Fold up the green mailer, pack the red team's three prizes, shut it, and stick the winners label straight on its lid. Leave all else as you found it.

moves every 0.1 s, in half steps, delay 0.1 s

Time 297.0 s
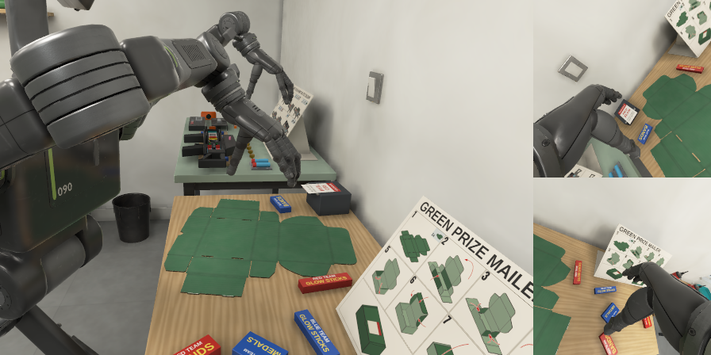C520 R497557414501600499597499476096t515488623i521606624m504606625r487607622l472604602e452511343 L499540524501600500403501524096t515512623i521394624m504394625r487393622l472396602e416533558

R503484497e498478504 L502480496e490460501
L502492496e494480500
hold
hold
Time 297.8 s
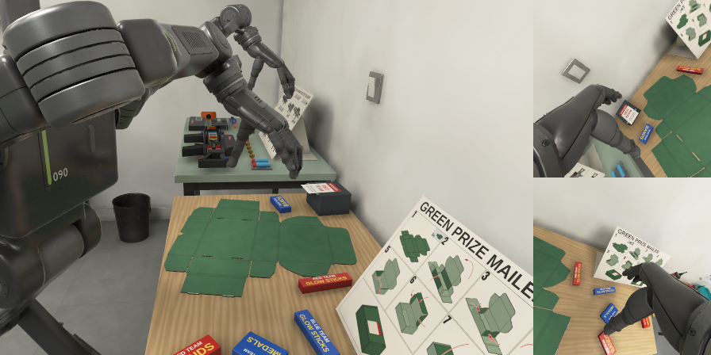C520 R497555414500600500597500477096t515488623i521606624m504606625r487607622l472604602e452508343 L499538524500600500403500524096t515512623i521394624m504394625r487393622l472396602e414527558

B492506529
B487508544
B483511556
B480513566
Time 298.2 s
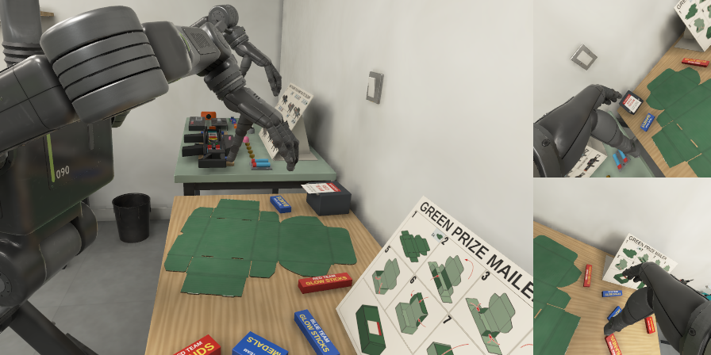C520 R494555431500600500599500487096t515488623i521606624m504606625r487607622l472604602e457508355 L484538540500600500401500513096t515512623i521394624m504394625r487393622l472396602e395527564

B478514573
B477514577
B477514575
L499496493500500500500 B478513571
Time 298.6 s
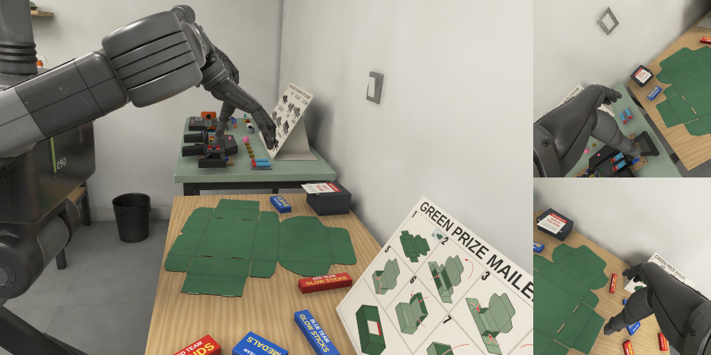C520 R482555461500600500600500509096t515488623i521606624m504606625r487607622l472604602e462508378 L449538566500600500400500491096t515512623i521394624m504394625r487393622l472396602e358527570

B480512566
B484511555
B488509543
B492506528
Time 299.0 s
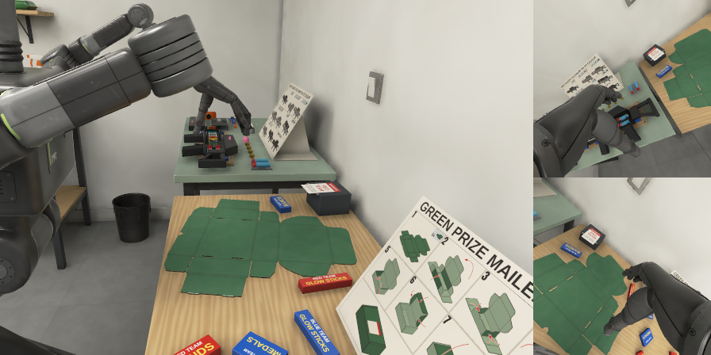C520 R469555480501600500597499524096t515488623i521606624m504606625r487607622l472604602e463508393 L421538578500600500403500476096t515512623i521394624m504394625r487393622l472396602e333527569

B496502513
hold
hold
hold
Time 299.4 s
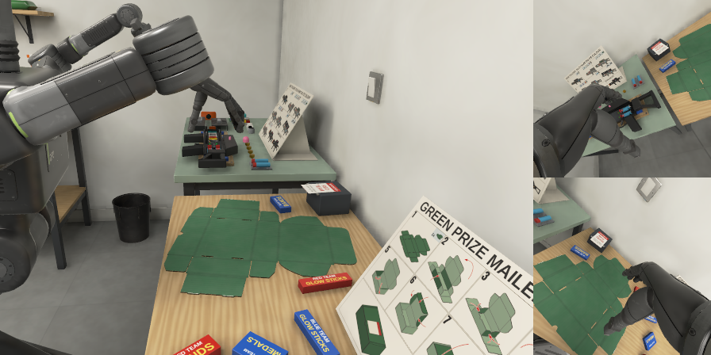C520 R467555484500600500596500527096t515488623i521606624m504606625r487607622l472604602e463508399 L415538580500600500404500473096t515512623i521394624m504394625r487393622l472396602e324527568

hold
hold
hold
hold
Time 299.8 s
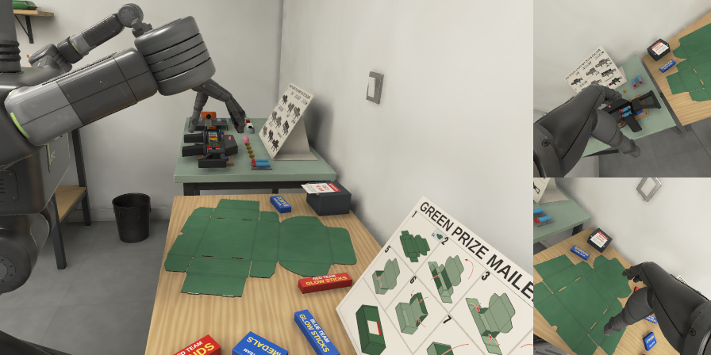C520 R467555484500600500596500527096t515488623i521606624m504606625r487607622l472604602e463508399 L415538581500600500404500473096t515512623i521394624m504394625r487393622l472396602e324527568

hold
hold
L501498499
hold
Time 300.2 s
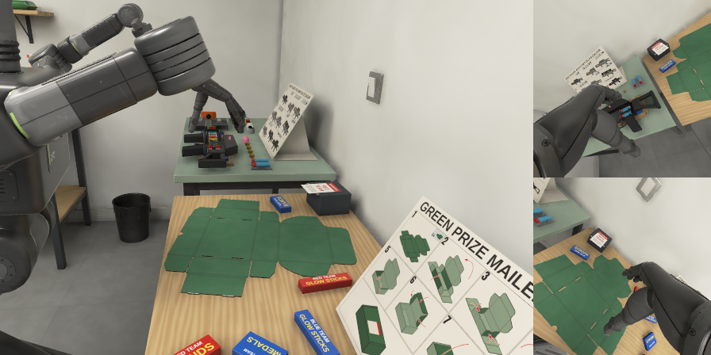C520 R467555484500600500596500527096t515488623i521606624m504606625r487607622l472604602e463508399 L415538581500600500404500473096t515512623i521394624m504394625r487393622l472396602e324527568

R496502501503500503500
R490510504505502509500
R481518506509502516500e504510499
R473524511514504525500e504510499
